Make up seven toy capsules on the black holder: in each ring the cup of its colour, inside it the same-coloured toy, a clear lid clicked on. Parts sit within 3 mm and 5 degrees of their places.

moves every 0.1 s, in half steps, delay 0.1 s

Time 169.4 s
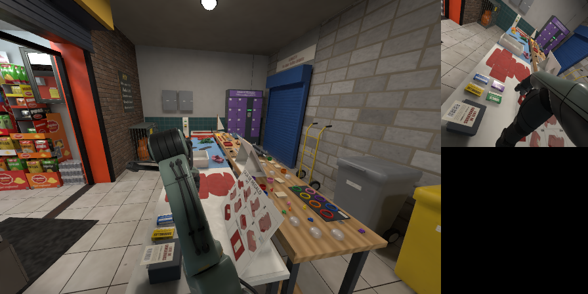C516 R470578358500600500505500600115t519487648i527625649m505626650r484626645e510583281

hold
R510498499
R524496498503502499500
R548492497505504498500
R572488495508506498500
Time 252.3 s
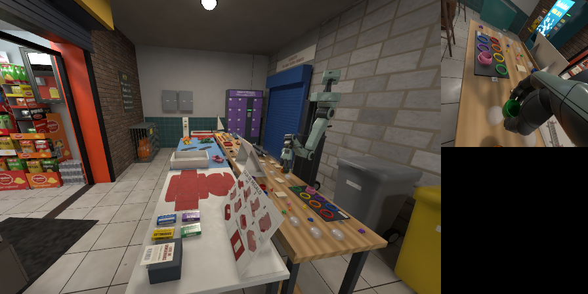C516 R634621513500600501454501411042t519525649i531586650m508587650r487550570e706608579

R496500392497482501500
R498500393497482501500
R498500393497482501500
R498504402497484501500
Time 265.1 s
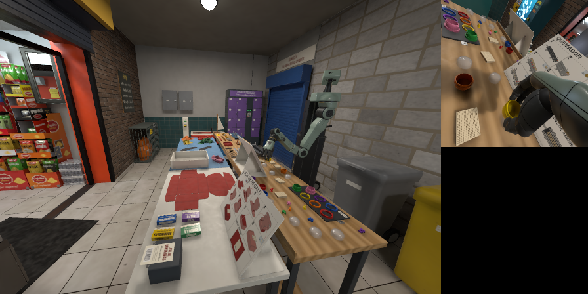C516 R615618569500600500435500424042t520524648i531584650m508586650r487551569e702609600

R502500501498498499500
hold
hold
hold
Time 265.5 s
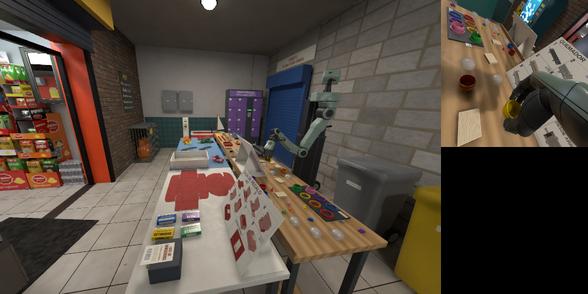C516 R615618569500600500436500423042t520524648i531584650m508586650r487551569e702609600

B505500504
B515500510
B525500517
B534501523
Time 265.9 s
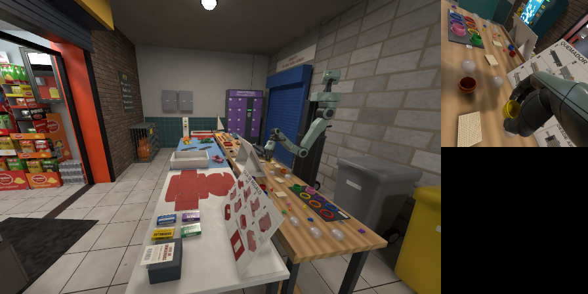C516 R616617563500600499438500422042t520524648i531584650m508586650r487551569e702609593

R498504495 B542501528
B548501532
B553502536
B557502540
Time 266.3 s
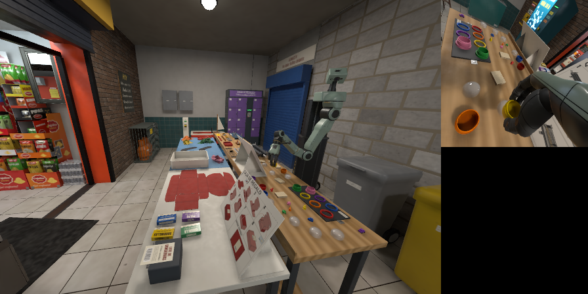C516 R618618531501600500445500416042t520524648i531584650m508586650r487551569e701609568

R501502498 B559502539
B558502540
B555502538
B552502536
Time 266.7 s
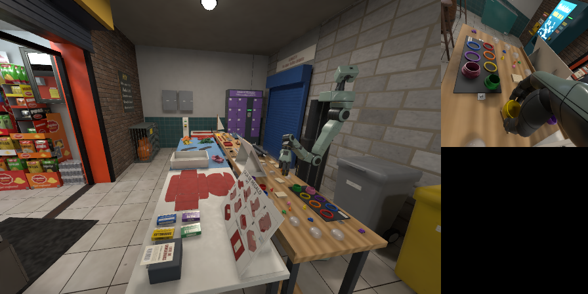C516 R627617492501600499456500410042t520524648i531584650m508586650r487551569e704609537

B546502532
B539501526
B530501519
R498496512497500501500 B520501514
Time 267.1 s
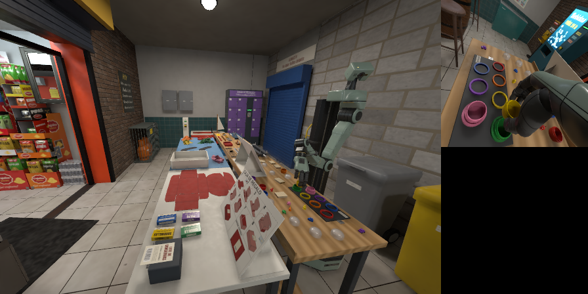C516 R636618460500600501465501406042t520524648i531584650m508586650r487551569e708609516

B510500507
hold
R500498504
hold
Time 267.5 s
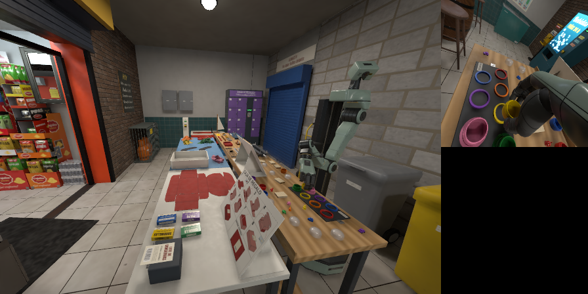C516 R638618455500600500466500406042t520524648i531584650m508586650r487551569e709609513

hold
hold
hold
hold
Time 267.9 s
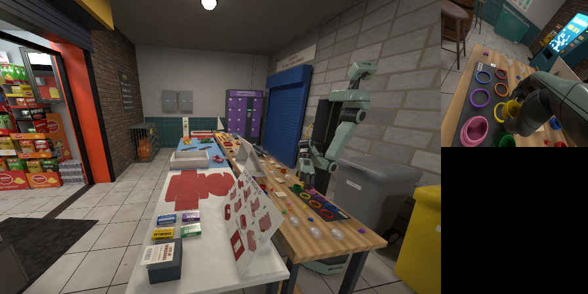C516 R638618455500600500466500406042t520524648i531584650m508586650r487551569e709609513

hold
hold
R501502498
R498508495
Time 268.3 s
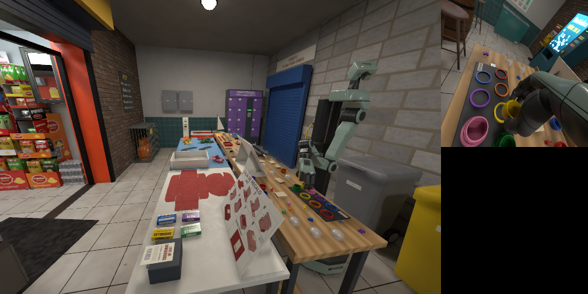C516 R638618455500600500467500406042t520524648i531584650m508586650r487551569e709609513

R494516490
R495526488
R495532488
R497528494
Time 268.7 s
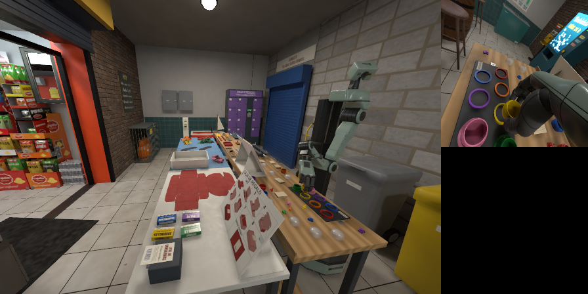C516 R637622453500600500467500406042t520524648i531584650m508586650r487551569e710609513

R501520498
R502510501
hold
hold
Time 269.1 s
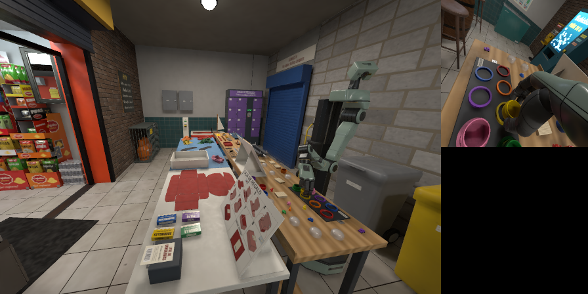C516 R637626453500600500467500406042t520524648i531584650m508586650r487551569e712610514

hold
hold
R501498498
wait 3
R503508499
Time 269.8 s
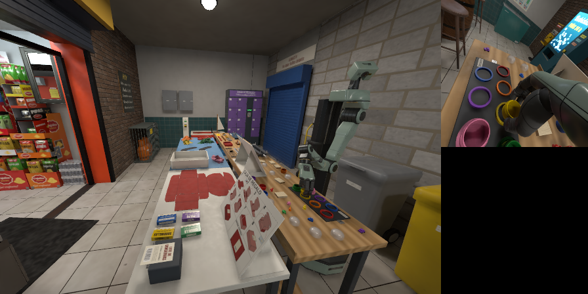C516 R637626452500600500467500406042t520524648i531584650m508586650r487551569e712610513

R503516499
R501520498
R500516500
R500510500
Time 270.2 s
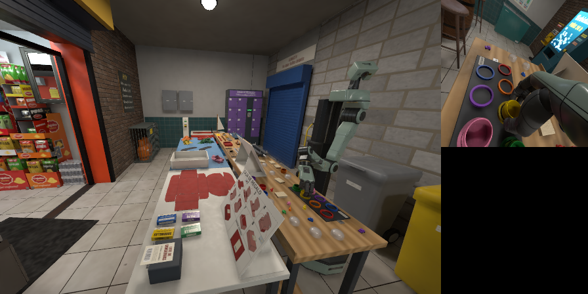C516 R638629452500600500467500406042t520524648i531584650m508585649r487551569e713610514

hold
Rt499507499i500497500m499498500
hold
Rt499505500i500498500m500499500
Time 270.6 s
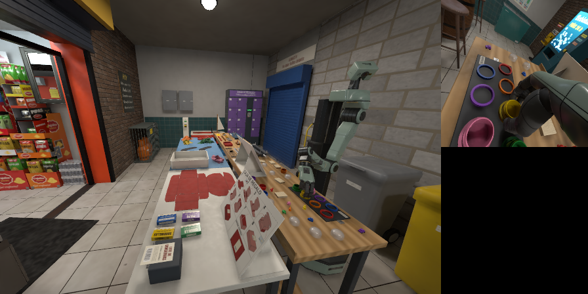C516 R638630452500600500467500406042t520523648i531584650m508585650r487551569e713610514

Rt500502500i500499500
Rt500499500i500501500m501500500
Rm500501500
Ri500501500m500502500
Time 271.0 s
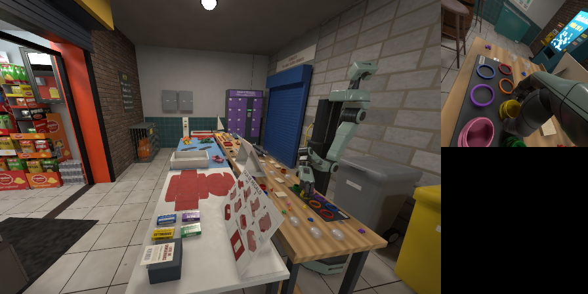C516 R638630452500600500466500406044t521522649i531585650m508585650r487551569e713610514

Rt500499500i500502500
Rt500497500i500504500m500504500
Rt500496500
Rt500498500i500504500m500504500r500499502
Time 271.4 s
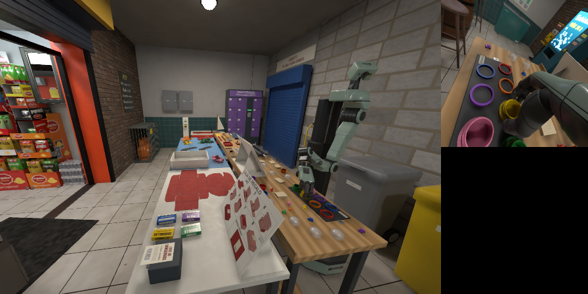C516 R637630452500600500466500406050t521519649i531588650m508589650r487551569e713610514

Rt499500500i500504500m500503500r500498506
Rt499502500r500499507
Rr500499507
Rr500500505
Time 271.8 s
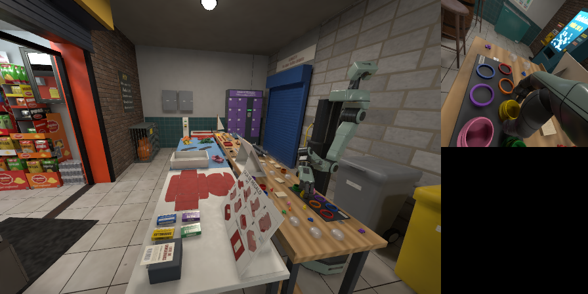C516 R637630452500600500467500406053t520520649i531592650m508592650r487549576e713610514

hold
Rr500500502
R500496500t500499500i500501500m500502500
R501482503500502500500t500498500
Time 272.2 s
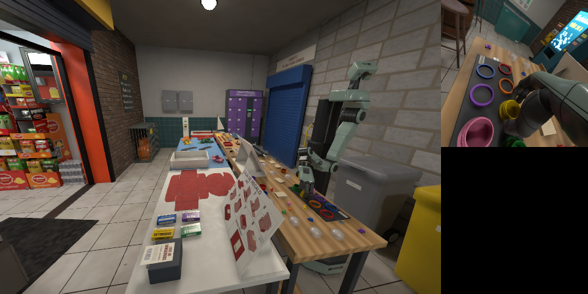C516 R637630452500600500467500406053t520520649i531592650m508592650r487549580e713610514

R500468509500504500500
R501458531500512500500
R505456556500522500500
R507474577500530500500
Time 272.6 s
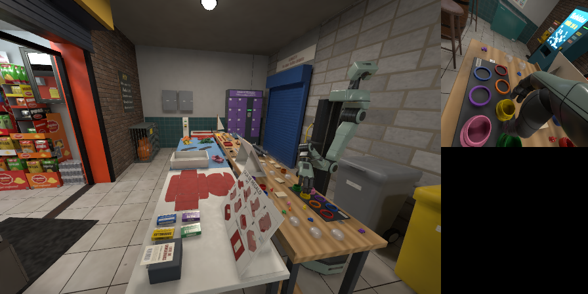C516 R638621459500600499458499409056t520518649i531593650m508594650r487549580e714611516

R508492587501534498500
R506500591501534498500
R506502591503536499500
R506502591503536499500
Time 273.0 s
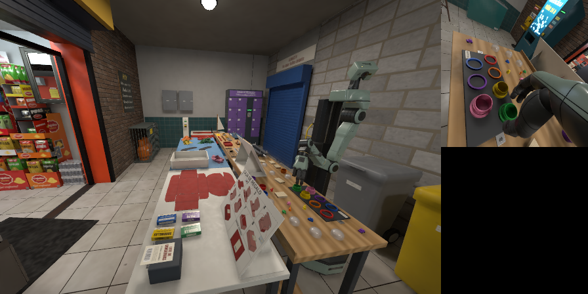C516 R639620479500600499435499424056t520518649i531593650m508594650r487549580e722614522

R508502592501536498500
R507502593501536498500
R505502592503536499500
R506502591503536499500
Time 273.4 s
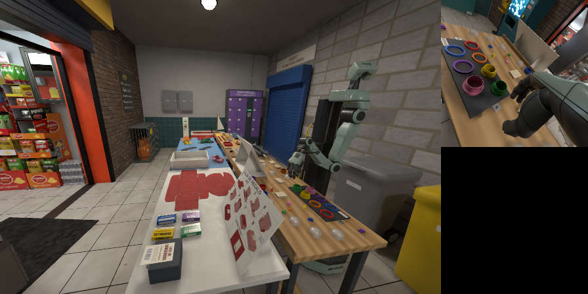C516 R640620499500600499417500444056t520518649i531593650m508594650r487549580e730615527

R506500591503536499500
R505500592502536501500
R507502593503536499500
R507502593503536499500
